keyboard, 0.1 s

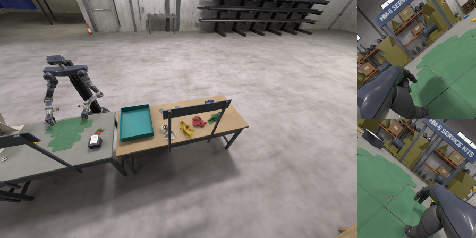R -1618 1347 1011, 22 87 -45, 39 -50 -77, 63, tips 15 8 124, 24 86 125, 6 86 125, -10 40 67, -21 39 60. L -1263 1347 1116, 6 87 -50, -10 50 86, 41, tips 15 -8 125, 15 -85 126, 6 -44 74, -10 -40 66, -21 -39 59. Base. Camera 1381, 4 75 66, 100 -5 0

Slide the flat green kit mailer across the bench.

R> z10 L> z10 B -2 0 0.1
